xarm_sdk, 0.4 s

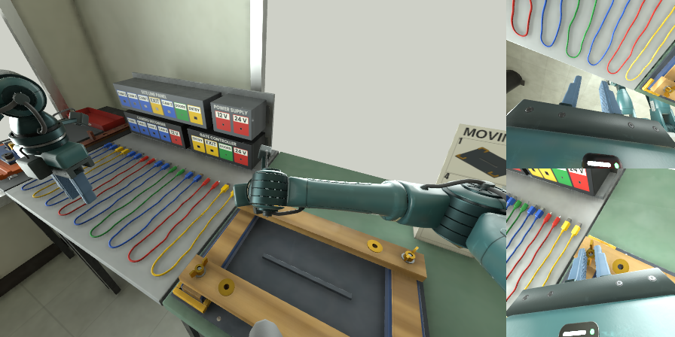R 524 24 83, 69 16 -71, 24 -97 1, 16. L 418 381 165, 0 0 -100, -25 -97 -1, 34. Base. Camera 116 4 472, 80 4 -60, 5 -100 0
right.set_servo_cartesian([524.4, 24.0, 82.8, 179.3, -45.1, 14.3])
right.set_gripper_position(123)
left.set_servo_cartesian([418.3, 380.6, 165.3, -179.7, -0.1, -14.7])
left.set_gripper_position(264)
base.move(0.0, 0.0, 0.0)

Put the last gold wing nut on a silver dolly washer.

right.set_servo_cartesian([533.5, 26.4, 78.1, 179.3, -45.1, 14.3])
right.set_gripper_position(1)
left.set_servo_cartesian([418.5, 380.8, 165.1, -179.7, -0.1, -14.8])
